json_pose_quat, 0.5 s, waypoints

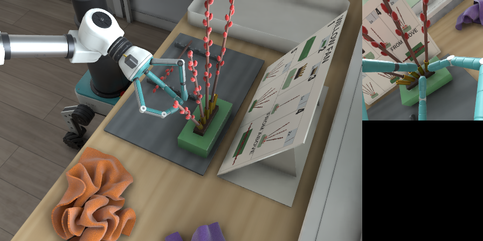R 521 -367 128, 87 -17 -46, -49 -36 -79, 22, tips 0 -17 167, 15 9 167, -15 9 167. Camera 710 -835 788, -24 53 -81, 92 38 -2
{"arm": {"position": [0.521, -0.367, 0.128], "rotation": [0.226, -0.681, 0.519, -0.465], "gripper": 0.022, "thumb": [0.000, -0.017, 0.167], "index": [0.015, 0.009, 0.167], "middle": [-0.015, 0.009, 0.167]}}

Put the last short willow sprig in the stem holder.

{"arm": {"position": [0.473, -0.280, 0.096], "rotation": [0.173, -0.666, 0.694, -0.211], "middle": [-0.015, 0.009, 0.168]}}
